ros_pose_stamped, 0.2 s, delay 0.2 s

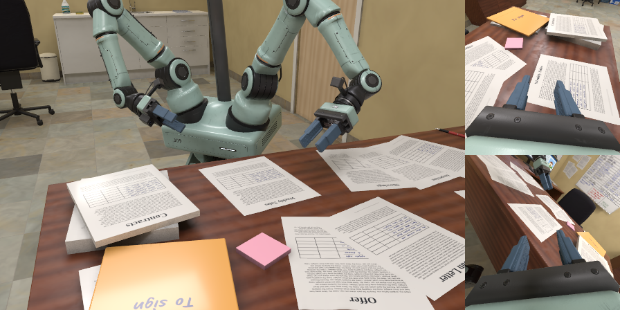R 211 21 103, 17 96 -20, 71 2 71, 53. L 251 448 121, 76 -38 -52, -50 -86 -11, 47. Camera 1157 664 472, -83 -40 -39, -43 90 0
right_pose: {position: {x: 0.2112, y: 0.0208, z: 0.1030}, orientation: {x: -0.351, y: -0.692, z: -0.604, w: 0.181}}
right_gripper: {position: 0.0528}
left_pose: {position: {x: 0.2507, y: 0.4475, z: 0.1213}, orientation: {x: 0.834, y: -0.255, z: 0.482, w: 0.082}}
left_gripper: {position: 0.0468}

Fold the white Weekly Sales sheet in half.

right_pose: {position: {x: 0.1787, y: 0.0991, z: 0.0753}, orientation: {x: -0.226, y: -0.788, z: -0.553, w: 0.149}}
right_gripper: {position: 0.0448}
left_pose: {position: {x: 0.2540, y: 0.4484, z: 0.0784}, orientation: {x: 0.872, y: -0.240, z: 0.414, w: 0.101}}
left_gripper: {position: 0.0398}
